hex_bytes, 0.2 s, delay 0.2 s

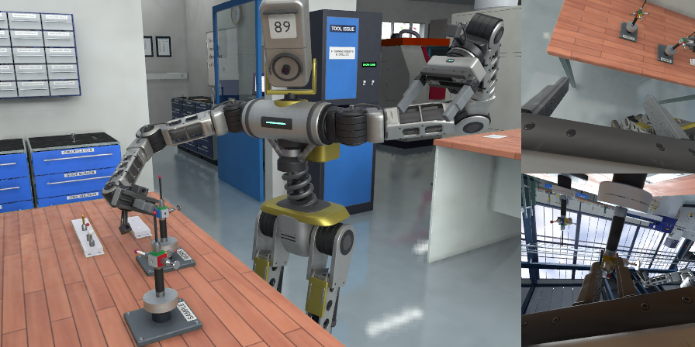R -274 350 1088, 70 0 -71, 64 44 63, 21. L 330 86 905, -62 74 -27, -46 -6 89, 110. Base. Camera 486, 0 23 97, 100 1 0

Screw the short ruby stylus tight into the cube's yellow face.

8078088038097F92A1CF7800800800800800800000800800800
